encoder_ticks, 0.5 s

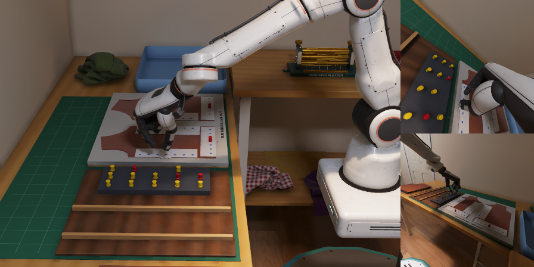R joints -8 12 108 -59 48 44, 653 -18 83, -8 -24 -97, 93 -36 1, 6, tips 21 47 177, 22 86 179, 9 62 106, -14 57 94, -31 55 84. Torso joints 347. Base. Camera 547 1293 785, -1 -89 -46, -100 0 1
1952,2185,3278,1374,2589,2546,6,21,47,177,22,86,179,9,62,106,-14,57,94,-31,55,84,347,0,0,2048

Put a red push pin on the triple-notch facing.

1949,2216,3258,1426,2436,2405,6,22,46,177,22,86,179,9,62,105,-14,57,94,-30,55,84,347,0,0,2048
